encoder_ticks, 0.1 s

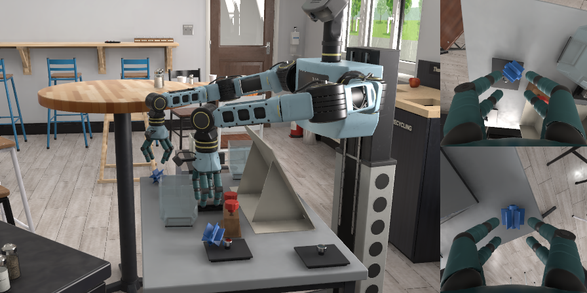R joints 65 51 -68 66 75 -86 49, 554 -395 100, 0 0 -100, 81 -59 0, 44, tips 19 -30 131, 19 30 131, -19 30 131, -19 -30 131. L joints 95 40 -105 80 -84 80 -52, 549 222 160, -1 0 -100, -2 -100 0, 36, tips 18 26 131, 19 -26 131, -19 -26 131, -19 26 131. Torso joints 673. Base. Camera 925 1404 633, -32 -91 -26, -94 33 1
2790,2630,1277,2800,2898,1071,2600,44,19,-30,131,19,30,131,-19,30,131,-19,-30,131,3130,2500,857,2958,1097,2954,1457,36,18,26,131,19,-26,131,-19,-26,131,-19,26,131,673,0,0,2048

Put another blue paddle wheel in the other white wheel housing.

2790,2630,1277,2800,2898,1071,2599,44,19,-30,131,19,30,132,-19,30,132,-19,-30,132,3095,2525,848,2896,1084,2924,1385,36,18,27,131,19,-26,131,-19,-27,131,-19,26,131,673,0,0,2048
